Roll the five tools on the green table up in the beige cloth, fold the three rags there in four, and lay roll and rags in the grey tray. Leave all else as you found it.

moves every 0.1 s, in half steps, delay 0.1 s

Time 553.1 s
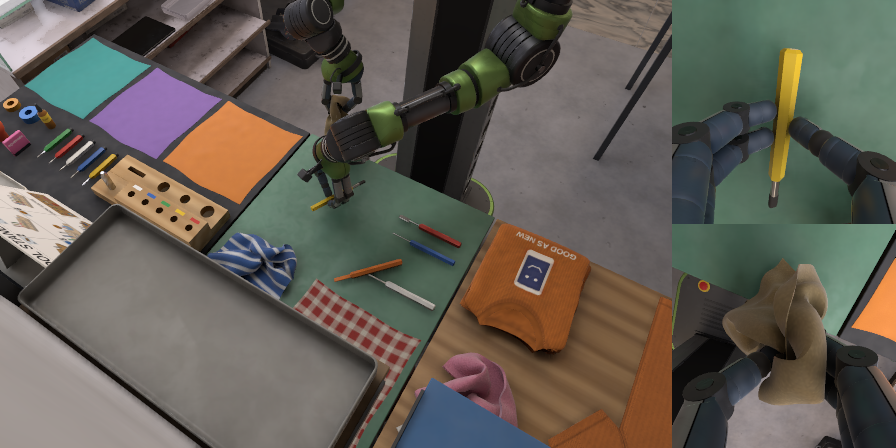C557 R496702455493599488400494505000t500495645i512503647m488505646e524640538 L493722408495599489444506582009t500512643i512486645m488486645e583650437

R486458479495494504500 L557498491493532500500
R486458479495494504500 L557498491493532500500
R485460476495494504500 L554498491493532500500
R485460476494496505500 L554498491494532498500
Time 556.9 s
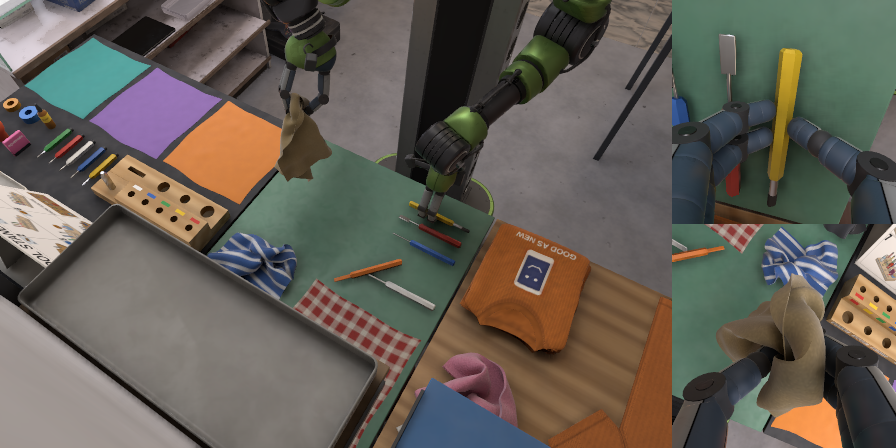C557 R478665415476586456404472497000t500495645i512503646m488505646e507651509 L547730403490598483551520584009t500511643i512486646m488485646e607651452

hold
hold
hold
hold
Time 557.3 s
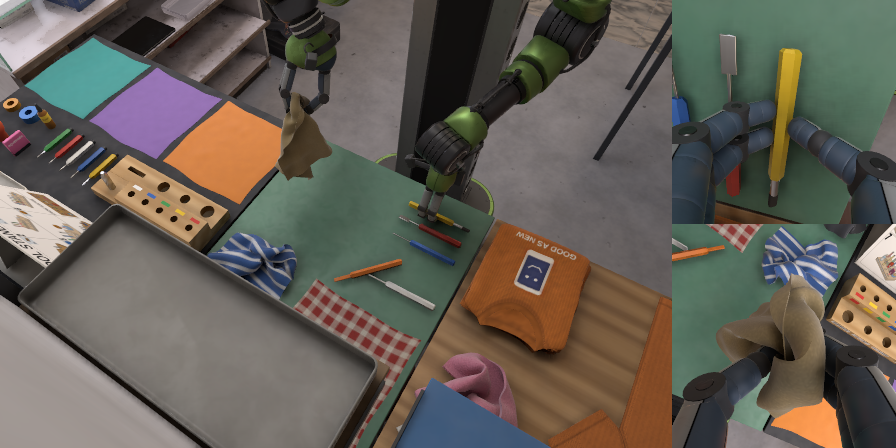C557 R478665415476586456404472497000t500495645i512503646m488505646e507651509 L547730403490598483551520584009t500511643i512486646m488485646e607651452

Lt500497499i500505498m500504498
Lt500499500i500500501m500500501
Lt500502500i500498500m500498500
Li500498500m500498500
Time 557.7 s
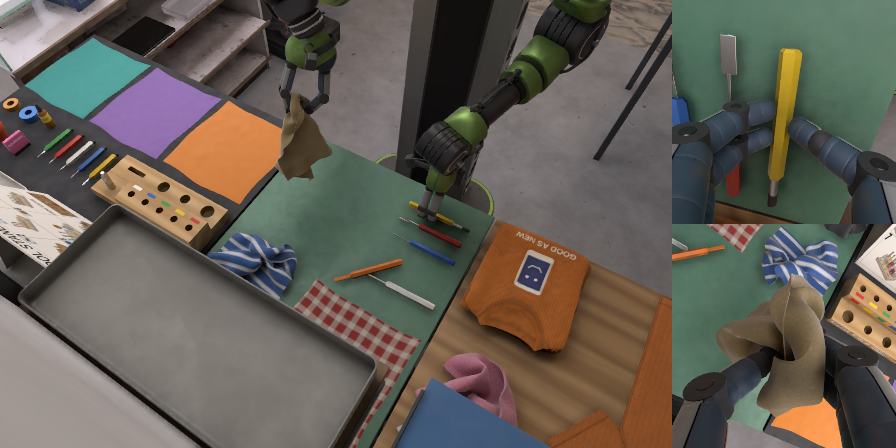C557 R478665415476586456404472497000t500495645i512503646m488505646e507651509 L547730403490598483551520584009t500511643i512485646m488484646e607651452

hold
Lt500503501
hold
Lt500504502
